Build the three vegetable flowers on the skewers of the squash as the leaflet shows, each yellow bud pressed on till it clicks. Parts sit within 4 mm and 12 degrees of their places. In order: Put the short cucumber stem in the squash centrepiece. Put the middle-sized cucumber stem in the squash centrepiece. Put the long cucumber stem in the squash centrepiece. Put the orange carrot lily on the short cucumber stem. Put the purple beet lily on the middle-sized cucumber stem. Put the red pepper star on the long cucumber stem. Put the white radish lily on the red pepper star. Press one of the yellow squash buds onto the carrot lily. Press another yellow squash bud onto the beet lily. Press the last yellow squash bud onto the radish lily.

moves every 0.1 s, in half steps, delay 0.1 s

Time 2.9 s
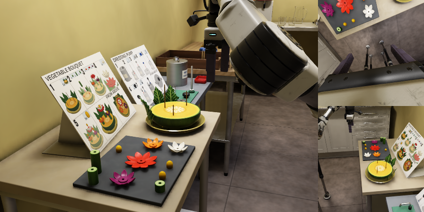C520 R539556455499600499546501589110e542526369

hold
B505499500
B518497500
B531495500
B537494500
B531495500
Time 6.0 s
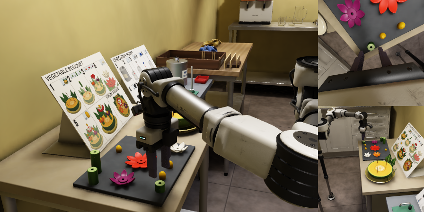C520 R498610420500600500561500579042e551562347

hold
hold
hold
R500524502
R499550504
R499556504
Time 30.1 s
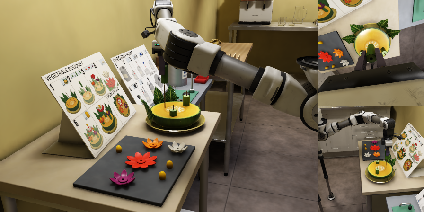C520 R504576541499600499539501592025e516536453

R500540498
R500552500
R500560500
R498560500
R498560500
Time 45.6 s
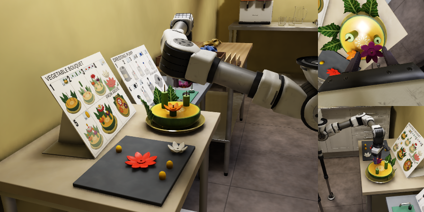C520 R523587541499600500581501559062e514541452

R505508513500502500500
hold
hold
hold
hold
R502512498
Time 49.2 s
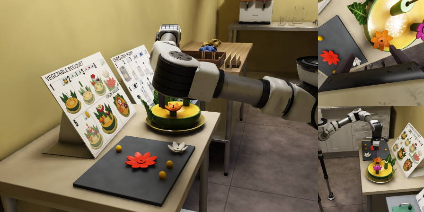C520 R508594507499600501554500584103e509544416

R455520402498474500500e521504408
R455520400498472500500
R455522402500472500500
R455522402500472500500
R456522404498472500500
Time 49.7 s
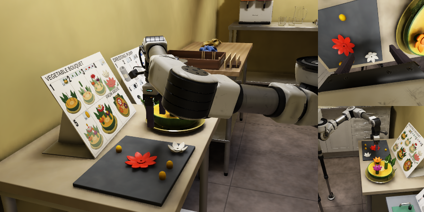C520 R496600479500600500530500595103e515547391

R459522409498472500500
R466530425500476500500
R474542443500482500500
R483552465
R490552481
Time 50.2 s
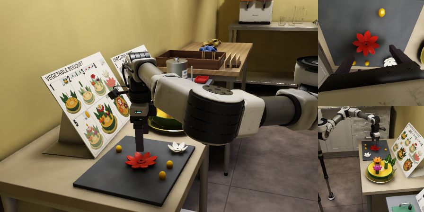C520 R486608457500600500508500600103e523552374

R495532493
R500512498
R502500500500500500500
hold
hold
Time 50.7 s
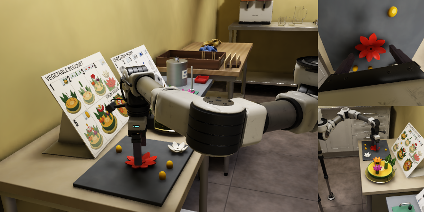C520 R485615455500600500507500600103e524555373

hold
R498514502
R498528502
R500532500
R500526498
R500514500
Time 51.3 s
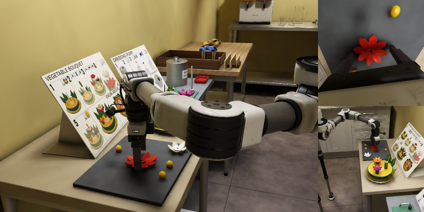C520 R484619455500600500507500600103e523557373

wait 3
R500500500500500500460
R500500500500500500460
R500500500500500500460
hold
R500500500500500500460
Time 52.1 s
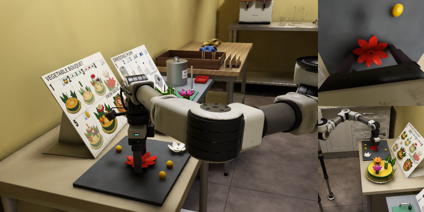C520 R484621455500600500507500600093e523558373

R500500500500500500460
R500500500500500500490
R500500500500500500490
R502484502500500500490
R503456507500500500490
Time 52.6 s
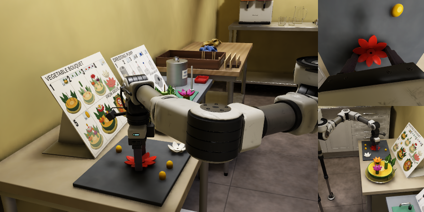C520 R484621455500600500507500600079e523558373

R505432522
R510424545
R515432569
R518448584
R520460591500502500500
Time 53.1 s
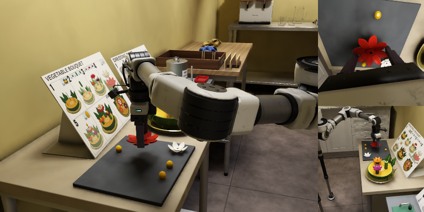C520 R487604467500600500507500600079e518548384

R521466595
R521466597
R521466597500502500500
R521466595
R521466595
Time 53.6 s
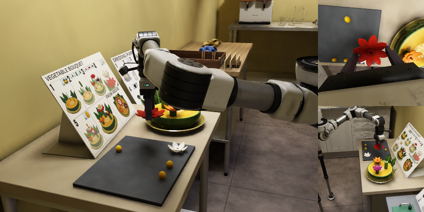C520 R493594493500600499509501600079e511542407

R521466595
R521466595502502500500
R521468595
R521468595500502500500
R521466595500502502500
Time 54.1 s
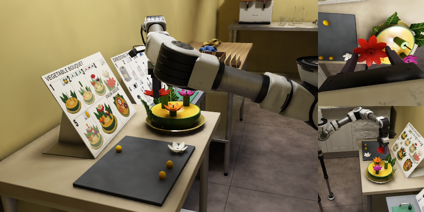C520 R498586516500600500509500600079e510539427

R521466595
R518478582
R513500558
R505512532
R501508513
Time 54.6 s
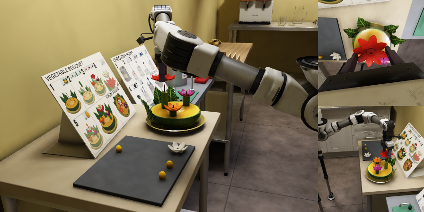C520 R503580539499600499510501599079e515537450

hold
hold
hold
hold
R503508503502502500500
R507518504504504501500
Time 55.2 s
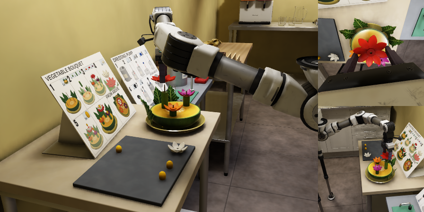C520 R503581540499600499510501599079e515537452

R505522503
R500524500
R498530500
R498536500
R500532500
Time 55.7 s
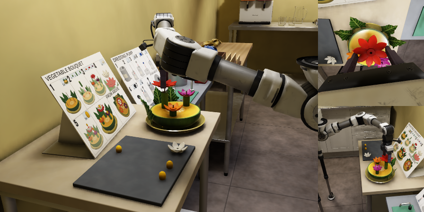C520 R504587541498600501512499599079e514540450

R500524500
R500512500
hold
hold
R500502500500500500515
hold
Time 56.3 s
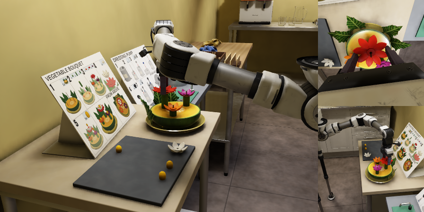C520 R504593541499600501512499599079e513543450

hold
hold
hold
hold
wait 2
R501468496
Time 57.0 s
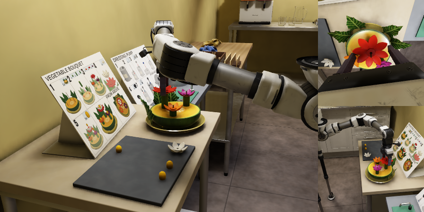C520 R504593541499600501512499599094e513543450

R503442486
R508440457
R511458427498502500500
R511488408498504500500
R512516402
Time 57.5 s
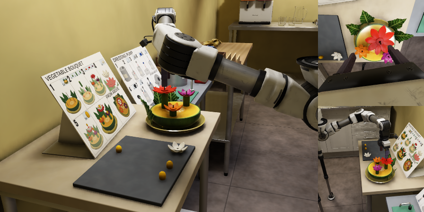C520 R506581529498600501513499599094e513537442

R512532402498502498500
R514536403498504498500
R514536401
R514534401498504500500
R514534401
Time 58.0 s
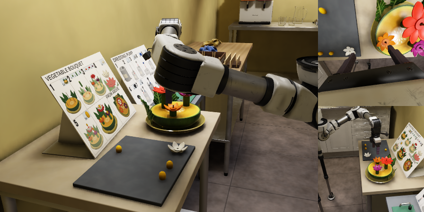C520 R509589503499600501516500599094e511539415

R514536403498504498500e520516404
R511540406498504498500
R512544412
R509556432498502498500
R507566452
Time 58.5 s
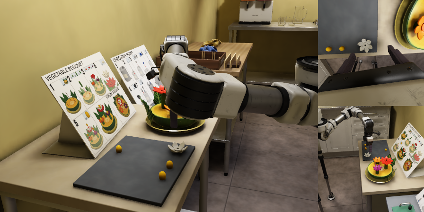C520 R513602477500600500519500598094e517547386

R504566474
R502554490
R501530496
R500510500
hold
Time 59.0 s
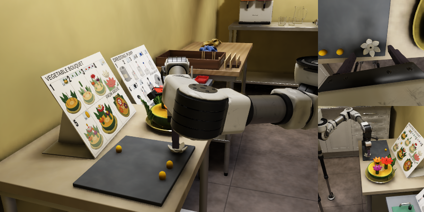C520 R513613473500600500520500598094e518552383

R500500500
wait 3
R498516500500500502481
R496530499
R496534499502502500500
R498528500
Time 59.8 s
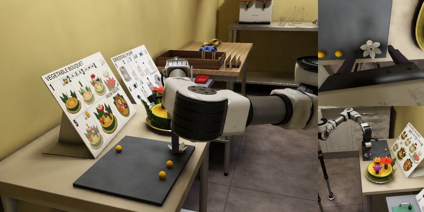C520 R513617473500600500520501598094e517555382

R500516500500500500500
hold
hold
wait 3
R500500500500500500460
R500500500500500500460
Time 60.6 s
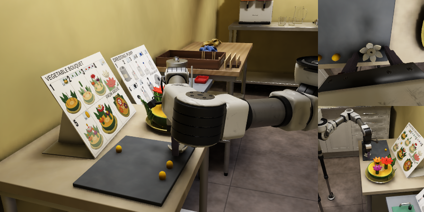C520 R513620473500600500520500598075e517556382

R500500500500500500460
R500500500500500500460
R500500500500500500460
R500500500500500500490
R499484504500500500490
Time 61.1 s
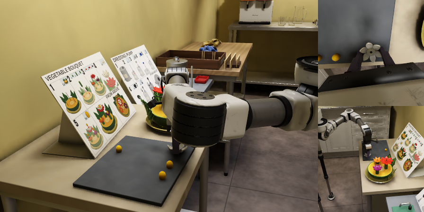C520 R513620473500600500520500598052e517556382

R498452508500500500490
R497428524500498500490
R495420548500496500500
R492426572500494500500
R488440588500492500500
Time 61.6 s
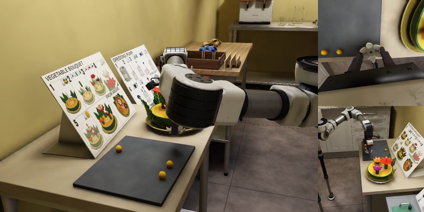C520 R511603483500600500517500599052e514547392

R487452595500490500500
R488456600500490500500
R488456600502490502500
R486456599502490502500
R486456597500492502500
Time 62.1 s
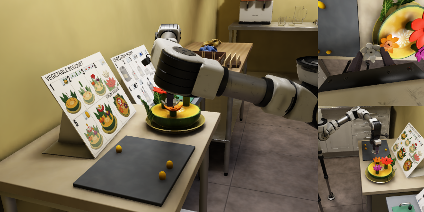C520 R508591507499600499509501600052e510541414

R486458599500492500500
R486458599502490500500
R486456597502490502500
R489470586502492502500
R492492564502494502500
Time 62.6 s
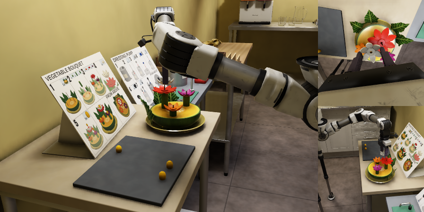C520 R505579536499600499500501600051e514536447

R494508538
hold
R498502502
hold
hold
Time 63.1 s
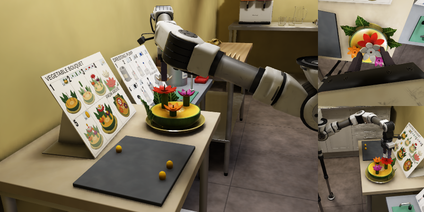C520 R504580540498600499498501600051e515536452

hold
R502512500
R504524501
R502530500
R500528500
R498526498
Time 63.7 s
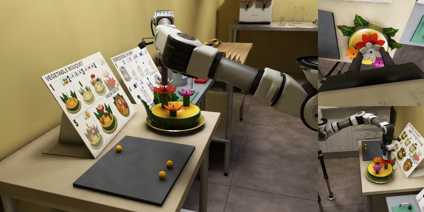C520 R504585541498600499498501600051e515538451

R498524500
R500514500
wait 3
R500500500500500500516
hold
hold
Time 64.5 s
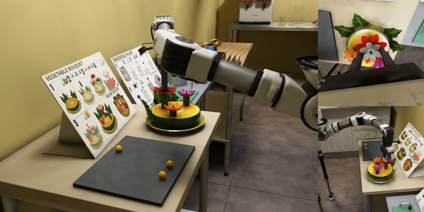C520 R504589540498600500498500600051e514540451

hold
hold
hold
hold
hold
R500470492
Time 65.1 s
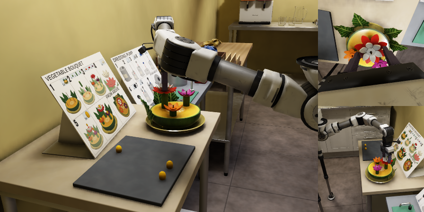C520 R504589540498600499498500600067e514540451

R499444477500502500500
R498454444500504500500
R497484413500506500500
R494510398500506498500
R495526396498508498500
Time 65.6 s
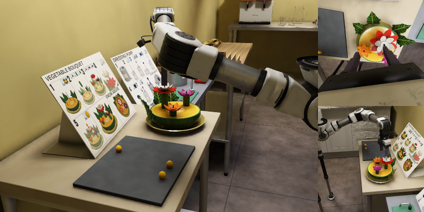C520 R504581526498600500502500600067e513536440

R495534396498508500500
R497532397500506500500
R497532395500506498500
R495532394498506498500
R495534396498506498500
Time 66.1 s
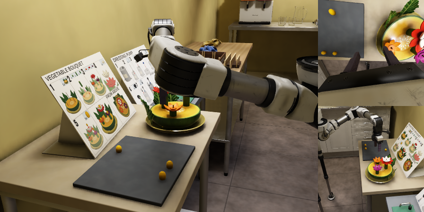C520 R502590495499600500509500600067e512541405

R494534398498506500500
R496532399498506500500
R497532397500506500500e538522406
R497532397500508498500e546520406
R497532397498508498500e549526411
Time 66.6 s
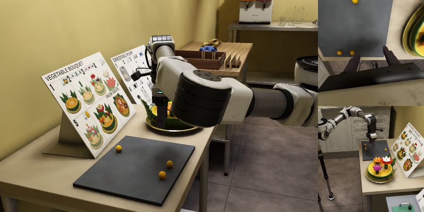C520 R501598470499600500514500599067e518547384

R494532398498506500500e554526414
R494530398500506500500
R497530397500506500500
R495532403498506500500
R496536427
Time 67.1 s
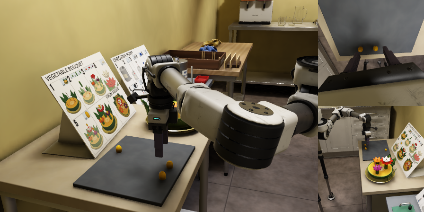C520 R500607442500600501520500598067e534554360

R498538454500502500500
R501524480500502500500
R499508494
hold
hold
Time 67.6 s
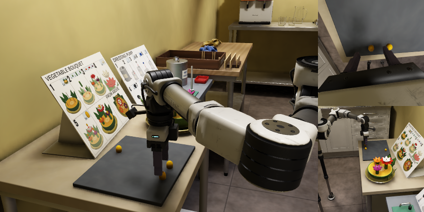C520 R500613434500600500523500597067e542559353

hold
R500516500500500500469
R502532500
R500536500
R500530500
R500516500
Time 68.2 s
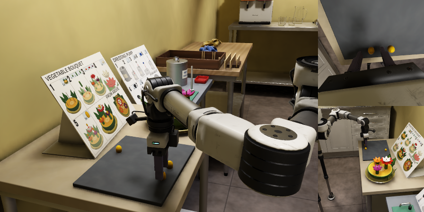C520 R500619434500600500523500597038e542562353

hold
R500500500
hold
R500500500500500500464
hold
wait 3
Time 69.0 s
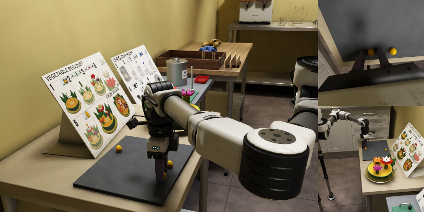C520 R500620434500600500523500597024e542562353

hold
hold
hold
R500496502
R503474515
R505450532
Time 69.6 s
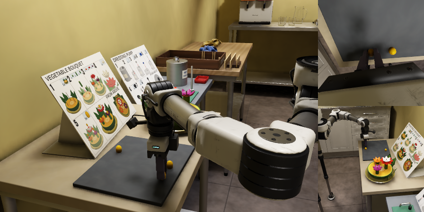C520 R500619434500600500523500597017e542562353

R509450561498502500500
R511462589
R512470601500504500500
R513470604
R513470604500502500500
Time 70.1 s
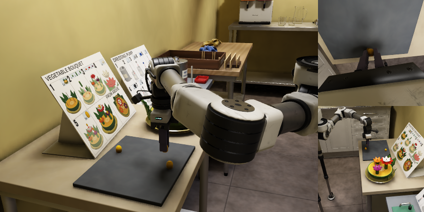C520 R503608455500600499525501597017e529554366

R514470602500502500500
R514472602502504500500
R512470601502504500500
R512470601500504500500
R514470602
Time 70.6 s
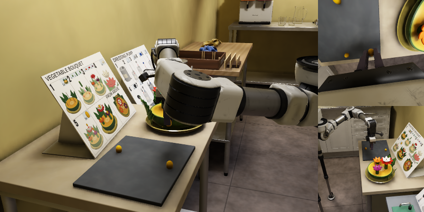C520 R506600483500600499527501596017e515548390

R514470602500502500500
R514470602502504500500
R511472603502504500500
R511474597
R509492576500502500500
